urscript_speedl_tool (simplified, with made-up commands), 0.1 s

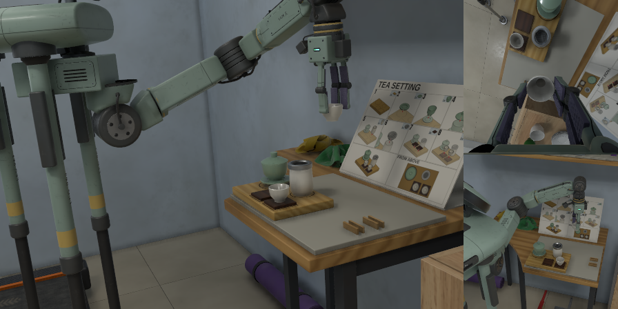R 210 161 1127, 1 100 0, 74 -1 67, 48. Base. Camera 426, -2 22 97, 100 9 0

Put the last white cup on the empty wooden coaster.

speedl(in_tool([0.205, -0.124, -0.002, 0.00, 0.00, 0.00]), a=5)
rq_move(166)
set_base([0.000, 0.000, 0.00])
